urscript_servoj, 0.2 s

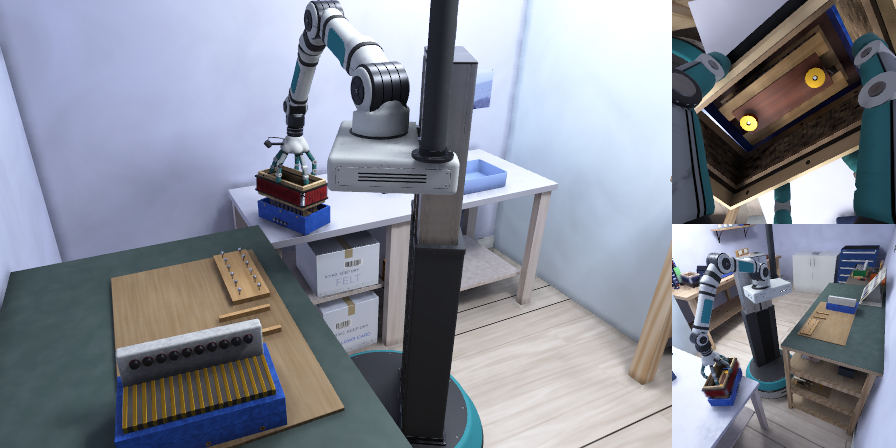R joints 60 62 81 7 38 59, 380 -509 847, 5 5 -100, -56 -82 -7, 126, tips 0 -79 146, 89 -29 145, 41 53 147, -41 53 147, -89 -29 145. Torso joints 800. Base. Camera 36 1231 1510, 10 -89 -44, -99 -10 -1
servoj([1.0400, 1.0810, 1.4168, 0.1169, 0.6643, 1.0352])
rq_move(51)
set_thumb([0.000, -0.079, 0.146])
set_index([0.089, -0.029, 0.145])
set_middle([0.041, 0.053, 0.147])
set_ring([-0.041, 0.053, 0.147])
set_little([-0.089, -0.029, 0.145])
set_torso([0.800])
set_base([0.000, 0.000, 0.0000])

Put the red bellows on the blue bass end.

servoj([1.0462, 1.0936, 1.4058, 0.1264, 0.6660, 1.0217])
rq_move(75)
set_thumb([0.000, -0.050, 0.147])
set_index([0.090, -0.029, 0.145])
set_middle([0.044, 0.033, 0.145])
set_ring([-0.043, 0.032, 0.145])
set_base([0.000, 0.000, -0.0001])
